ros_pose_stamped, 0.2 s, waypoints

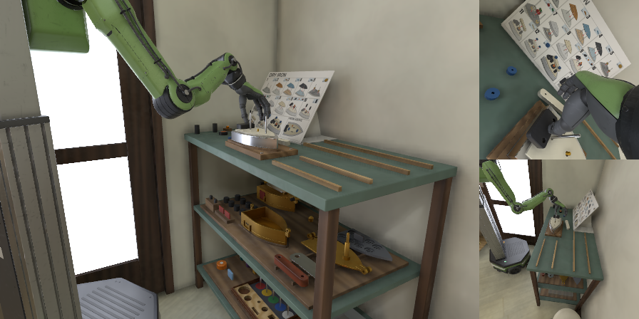R 556 -355 896, -3 -21 -98, 94 -33 5, 67, tips 12 7 124, 21 89 126, 4 88 125, -12 89 122. Base. Camera -476 -891 1050, 84 48 -26, 50 -87 -1
pose: {position: {x: 0.5559, y: -0.3555, z: 0.8957}, orientation: {x: 0.812, y: 0.574, z: -0.072, w: 0.080}}
gripper: {position: 0.0666}
thumb: {thumb_x: 0.0117, thumb_y: 0.0070, thumb_z: 0.1245}
index: {index_x: 0.0213, index_y: 0.0890, index_z: 0.1257}
middle: {middle_x: 0.0038, middle_y: 0.0883, middle_z: 0.1252}
ring: {ring_x: -0.0121, ring_y: 0.0891, ring_z: 0.1218}
base: {forward: 0.0000, left: 0.0000, turn_left: 0.000}

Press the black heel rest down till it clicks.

pose: {position: {x: 0.5561, y: -0.3605, z: 0.8911}, orientation: {x: 0.814, y: 0.570, z: -0.066, w: 0.088}}
gripper: {position: 0.0743}
thumb: {thumb_x: 0.0261, thumb_y: -0.0004, thumb_z: 0.1246}
index: {index_x: 0.0215, index_y: 0.0884, index_z: 0.1258}
middle: {middle_x: 0.0038, middle_y: 0.0885, middle_z: 0.1252}
ring: {ring_x: -0.0121, ring_y: 0.0893, ring_z: 0.1218}
